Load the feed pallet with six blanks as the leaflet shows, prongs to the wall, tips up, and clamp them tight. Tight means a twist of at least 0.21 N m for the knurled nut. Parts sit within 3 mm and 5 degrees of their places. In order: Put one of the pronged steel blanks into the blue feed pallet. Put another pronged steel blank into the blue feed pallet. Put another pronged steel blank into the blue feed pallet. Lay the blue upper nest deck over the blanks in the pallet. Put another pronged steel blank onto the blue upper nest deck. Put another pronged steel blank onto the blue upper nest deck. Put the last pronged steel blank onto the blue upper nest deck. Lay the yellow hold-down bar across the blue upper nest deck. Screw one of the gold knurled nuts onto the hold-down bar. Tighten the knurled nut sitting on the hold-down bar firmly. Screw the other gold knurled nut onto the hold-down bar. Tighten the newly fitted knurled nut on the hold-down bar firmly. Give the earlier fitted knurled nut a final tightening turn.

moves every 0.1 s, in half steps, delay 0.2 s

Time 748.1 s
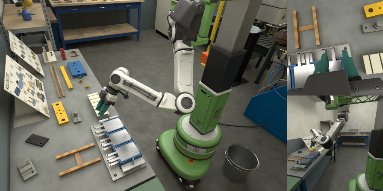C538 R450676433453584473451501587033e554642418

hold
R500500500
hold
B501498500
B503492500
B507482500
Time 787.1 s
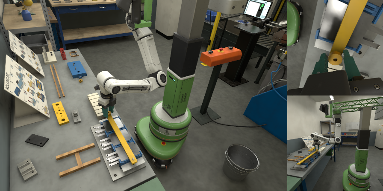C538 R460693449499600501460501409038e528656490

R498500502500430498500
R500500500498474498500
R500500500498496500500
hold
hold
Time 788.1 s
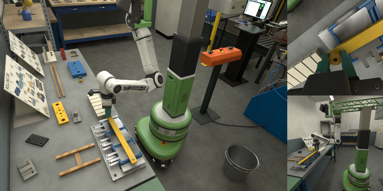C538 R460693449500600501499501400029e524660494

R500498500500620502500e539444451
R500498500500620502500
R500500500498620500500
R500500500498620502500e524440456
R500500500500620502500
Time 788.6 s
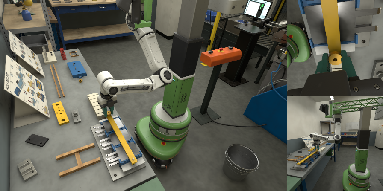C538 R460693449500600501411500454029e534647482

R500500500500620500500
R500500500500620500500
R500500500500620502500
R500500500500620502500e506442464
R500500500500620502500
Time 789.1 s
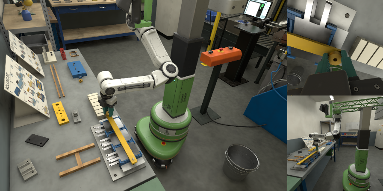C538 R460693448500600501418500558029e539632471

R500500500500620500500
R500500500500620500500
R500500500500620500500
R500500500500620502500
R500500500500620502500e493450476
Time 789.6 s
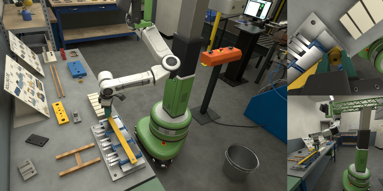C538 R460693448500600501514499599029e539618463

R500500500500620502500
R500500500498620502500
R500500500498620502500
R500500500500620502500
R500500500500620502500
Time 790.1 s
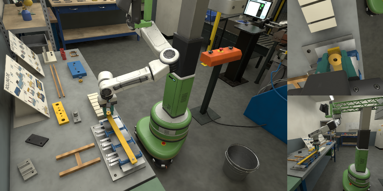C538 R460693448500600501595500532029e537606457

R500500500500618502500
R500500502500618502500e487466487
R500500500500618502500
R500500500500612502510
R500500500500572502509e502498500
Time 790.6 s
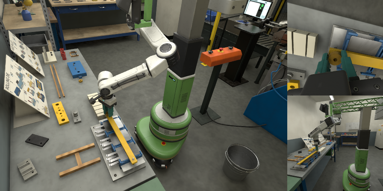C538 R460693448500600500573500431029e533597453

R500500500500528502500
hold
hold
hold
hold
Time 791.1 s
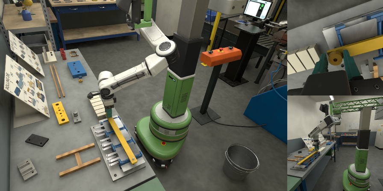C538 R460693448500600500537500407038e532595452

hold
R500498502500452500500
R500498502502404498500
R502500500502382498500
R500500500500380500500
R500500500498380500500
R500500500500380498500e509534514
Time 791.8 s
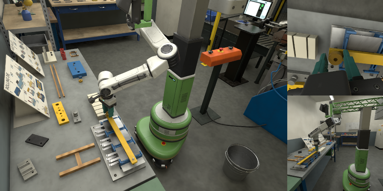C538 R460693449500600501581501441038e535600454

R500500500500380498500
R500500500500380500500
R500500502500380500500
R500498500500380498500e506538518
R500498500500382498500
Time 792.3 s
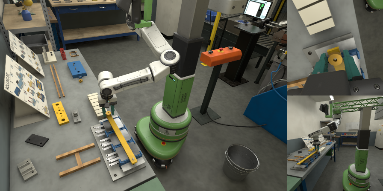C538 R460693448500600501589500545038e538610459

R500500500500380500500
R500500500500380500500
R500500500500380498500
R500500500500380498500e498546526
R500500502500380498500
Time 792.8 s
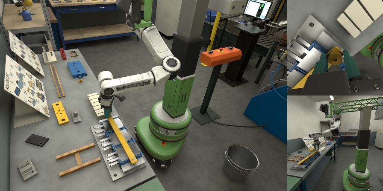C538 R460693448499600500501500600038e540622465

R500500500500382500500
R500500500500382500500
R500500500500380500500
R500500502500380498500e484552537
R500500502500380498500
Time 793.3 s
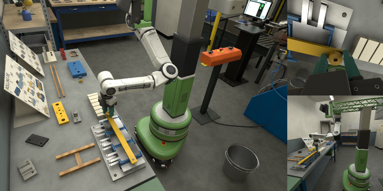C538 R460693448499600501412499547038e539636474

R500498500500380498500
R500500500500380500500e470554545
R500500500500382500500
R500500500500382500500
R500500500500380498500e457548546
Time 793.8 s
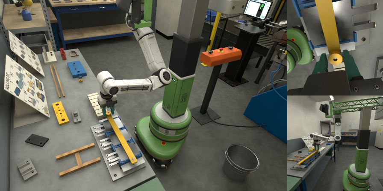C538 R460693449500600501418500442038e533651485

R500500500500380498500e458540540
R500500500500390498463e472524525
R500500500500430500500
R500498500498474500500
hold
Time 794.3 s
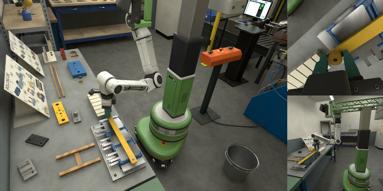C538 R460693449500600501512501401038e523662496

R500500500500500500500
R500500500
R500500500500508500500e508492492
R500500500500548500500e526478475
R500500500500594500500
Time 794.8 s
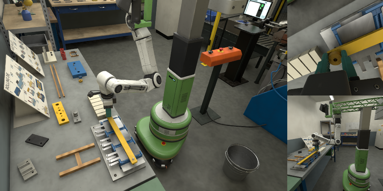C538 R460693449500600500523500403029e522662497

R500500500500616500500e543452452
R500500500500620500500
R500500500500622500500e540444449
R500500500500622500500
R500500500500622500500
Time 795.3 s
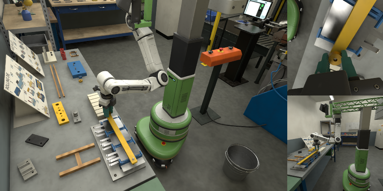C538 R460693448500600501449500414029e531653487

R500500502500620502500e526440457
R500500502500620502500
R500500502500620502500
R500500502500620502500
R500500502500620502500
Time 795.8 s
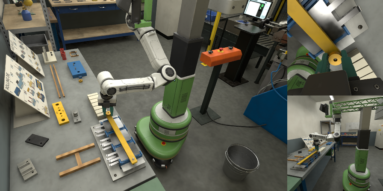C538 R460693448500600501400500507029e538638475

R500500500500620502500e506442464
R502500500500620500500
R502500500500620500500
R502500502500620500500
R502500500500620502500
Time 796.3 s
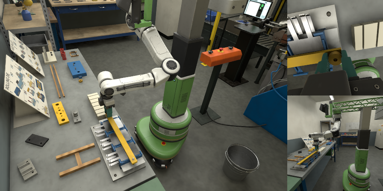C538 R460693448500600501461499592029e540623466

R502500500500620502500
R502500500498620500500e491454476
R502500500498620500500
R500500500498620502500
R500500500500620502500
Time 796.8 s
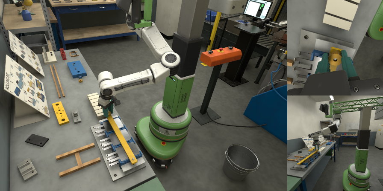C538 R460693449500600501564499577029e538611459

R500500500500620502500e486456481
R500500500500620502500
R500500500500620502500
R500500500500620502500
R500500500500618502500
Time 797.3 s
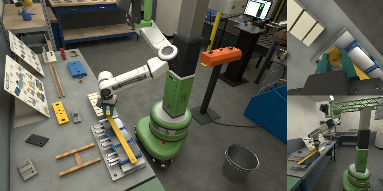C538 R460693449500600501598500478029e535600454

R500500500500610502510
R500500500500572502509e500498500
R500500500500530502500
hold
hold
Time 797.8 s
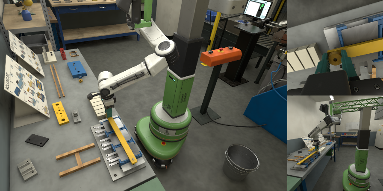C538 R460693448500600500539500408029e532595452

hold
hold
hold
R500466502500458500504
R496432507500418500500
R479424532500404500500e509496504
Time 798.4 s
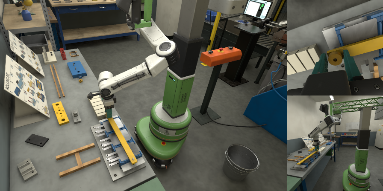C538 R460693449500600500539501408038e533596452

R460436559500408498500e483510494
R446460578500412498500e460524485
R442484588500414500495e443532481
R439498593500416500500e432550483
R438498595500414500500e421558487
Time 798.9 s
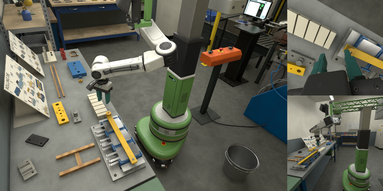C538 R451677461500600500594500467042e531596452

R436500596500412500500
R433500598500410500500
R435500600502410500500
R433500602502408500500
R432500604500404500500
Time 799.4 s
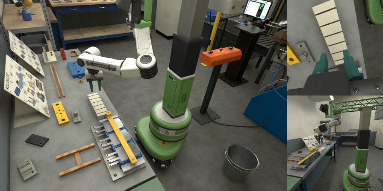C538 R434677487500600499590500545037e510611449

R429500607500402498500
R429498609500400500500
R427500609500400500500
R426500611500400500500
R426500611500400500500e393554593
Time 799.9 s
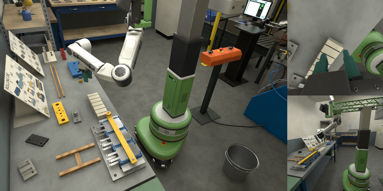C538 R415677515500600500523500597037e479633459

R429500609500400502500e401540595
R430510605500400502500e403510577
R433522602500402500500e402476554
R437548591500404502500e414462538
R446576576500404502500e447490546
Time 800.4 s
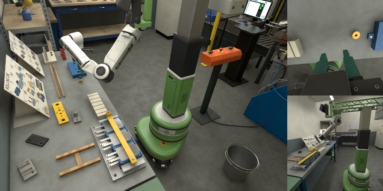C538 R396679543501600500437501578037e450645482

R462588553502428502500e481520547
R477582532502468502500
R489554512
R495522503
R498502500502500502500
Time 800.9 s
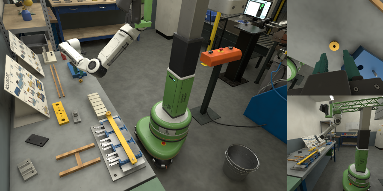C538 R386698559501600500405501530037e438645495

R498498498
hold
hold
R503522497
R505544495
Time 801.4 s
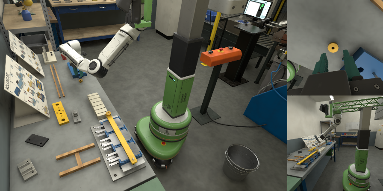C538 R385699559500600500405500530037e439646495

R507552495
R505544497e511510505
R502536500e505506503
R500530500
R502518500
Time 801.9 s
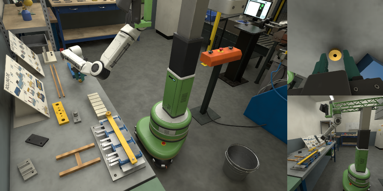C538 R386709558500600500405500530037e442649496

hold
hold
hold
R500500500500500500463
hold
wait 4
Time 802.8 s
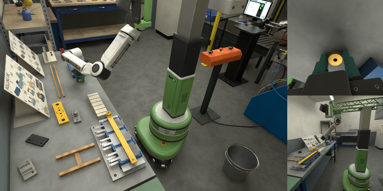C538 R387713558500600500405500530036e443650497

hold
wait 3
R500466500500482500500
R500430500500464500500
R500398500500458500500e485484493
R503384497498458500500e476472489
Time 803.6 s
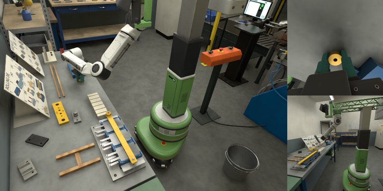C538 R387710558500600500403500526029e443650497

R513380478498458500500e472450461
R526394457500458500500e484438435
R545430426500458500500e521448414
R562466405500458498500e566480416
R569488392500458498500e596508425
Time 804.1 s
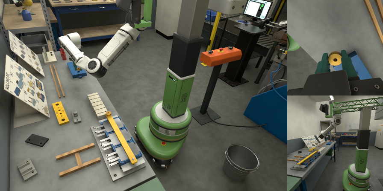C538 R389682553499600500401499487029e438640488

R569498390500458498500e612518437
R569502390500458498500e620516447
R569502390500458498500e625512454
R569502390498458498500e625508462
R569502390498458498500e627504473
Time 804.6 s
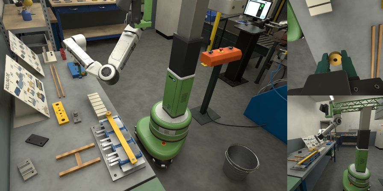C538 R406677526499600500413499451029e463640470

R569502390500458498500e627498481
R569502390500458500500e625494489
R569500390500456500500e619492498
R567500390500458500500e611488506
R567500390500458498500e602488512
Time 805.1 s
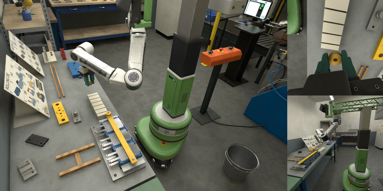C538 R424678498499600500438500421029e497641463

R569502390498458498500e593486516
R569502392498458500500e582486518
R567500392500458500500e571486520
R567498392500458500500e561488520
R567500392500458500500e550488517
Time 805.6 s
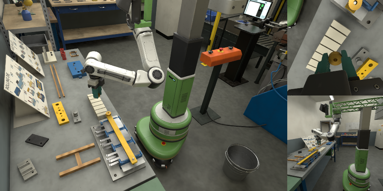C538 R442678469500600500473500404029e523638467

R567500390498458500500e543486511
R567500390498458500500e533484507
R569500392498458500500e524484503
R569500392500458500500e517484498
R567500392500458500500e510482492
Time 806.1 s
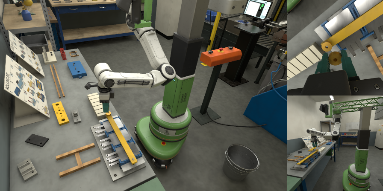C538 R460678440500600500512500401029e536634471

R567500392498458500500e503478486
R567500392498458500500e498474481
R567500390498458500500e489476477
R567498390498458500500e477480473
R564500393498458500500e472474467
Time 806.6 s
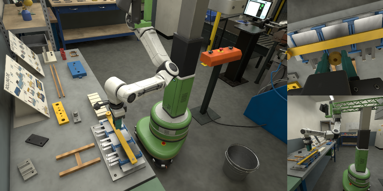C538 R479679411499600500549501413029e538629468

R557500406498458500500e471468465
R549500419498462500500e470466467
R540500431498476500500
R533498442
R520498464
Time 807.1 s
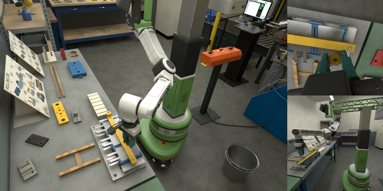C538 R495679385499600500578501437029e531621460

R505498487498500498500
hold
hold
R498520500
R498540500
